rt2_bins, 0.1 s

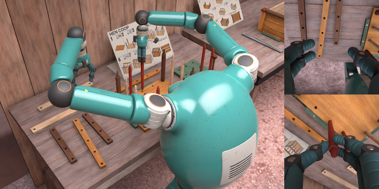R 520 -34 246, -3 3 -100, -79 62 4, 4, tips 0 -11 144, 12 10 146, -12 9 146. L 415 343 324, 0 1 -100, 9 -100 -1, 56, tips 0 37 146, 12 -36 147, -12 -36 147. Base. Camera -633 702 1179, 64 -41 -65, -54 -84 -1

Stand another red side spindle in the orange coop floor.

0 128 129 126 128 128 128 255 128 128 128 128 128 128 128 128 128 128 128 128 128 128 128 143 128 128 128 128 128 128 128 128 128 128 128 128
